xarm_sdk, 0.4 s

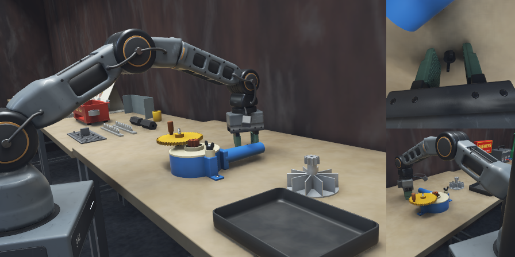R 605 258 14, 0 0 -100, -100 2 0, 36. Base. Camera 353 -709 279, 10 98 -20, 99 -12 -8
arm.set_servo_cartesian([604.8, 257.7, 14.3, -179.9, -0.2, -91.3])
arm.set_gripper_position(326)
base.move(0.0, 0.0, 0.0)

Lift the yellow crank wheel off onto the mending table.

arm.set_servo_cartesian([592.9, 253.9, 77.4, -179.8, -0.1, -103.5])
arm.set_gripper_position(353)
base.move(0.1, 0.0, 0.0)
